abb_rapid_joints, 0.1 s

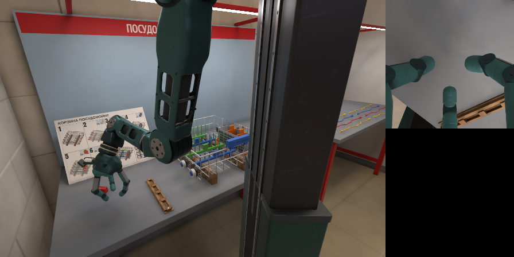R joints 37 7 89 40 -98 89, 389 -145 67, 0 0 -100, -52 -86 0, 41, tips 0 -29 153, 25 15 152, -25 14 152. Torso joints 828. Base. Camera 52 393 505, 7 -94 -34, -100 -6 -4
MoveAbsJ [37.3,6.8,88.8,40.1,-98.1,88.6], vmax, fine, tool0;
g_MoveTo 41.5;
Set_thumb [0.0,-28.9,152.5];
Set_index [25.4,14.7,152.4];
Set_middle [-25.0,14.4,152.2];
Set_torso [828.5];
Set_base [0.0,0.0,0.0];

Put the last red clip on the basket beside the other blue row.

MoveAbsJ [37.5,6.7,89.0,40.2,-98.4,88.5], vmax, fine, tool0;
g_MoveTo 41.9;
Set_thumb [0.0,-29.0,152.4];
Set_index [25.6,15.2,152.5];
Set_middle [-25.3,14.6,152.3];
Set_base [52.0,-1.9,-4.5];
